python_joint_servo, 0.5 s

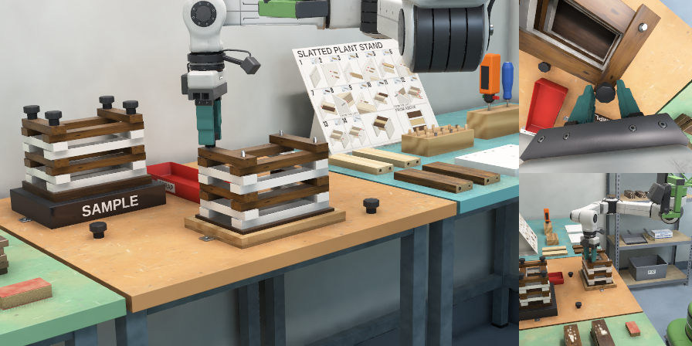R joints 34 91 -89 92 -88 91 -168, 809 121 977, 0 0 -100, -72 69 0, 38. Torso joints 383. Base. Camera -577 856 1280, 83 -50 -23, -52 -85 -3
arm.servo_j([0.587, 1.597, -1.553, 1.606, -1.541, 1.587, -2.927])
arm.gripper.move(0.038)
torso.move(0.383)
base.move(0.000, 0.000, 0.000)

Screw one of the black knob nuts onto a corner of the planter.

arm.servo_j([0.587, 1.597, -1.553, 1.605, -1.541, 1.586, -2.909])
arm.gripper.move(0.000)
